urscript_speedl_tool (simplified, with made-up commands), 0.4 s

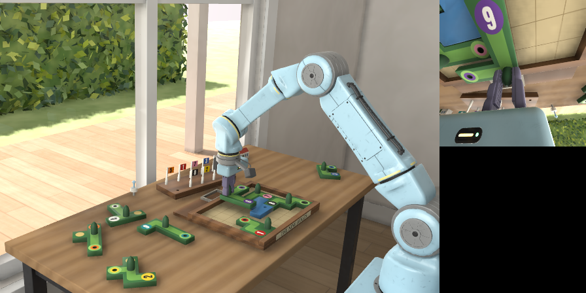R 48 566 1308, 1 100 0, -60 0 -80, 16. Base. Camera 1407, 2 31 95, 100 -5 0

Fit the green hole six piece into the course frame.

speedl(in_tool([-0.003, 0.001, 0.011, -0.01, -0.02, 0.00]), a=5)
rq_move(255)
set_base([0.000, 0.000, 0.000])
